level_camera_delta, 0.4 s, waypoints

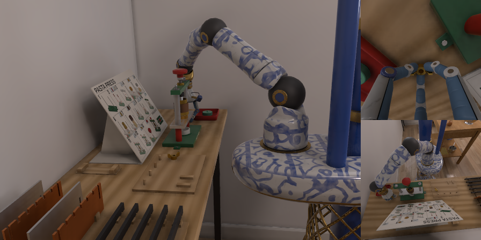R 8 459 1531, 0 100 0, -99 0 -16, 15, tips 0 -15 146, 14 7 146, -14 8 146. Base. Camera 1273, -1 29 96, 100 5 0

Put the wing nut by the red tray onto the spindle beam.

R500346500501516500485t500511495i483494491m516491491 B500500500
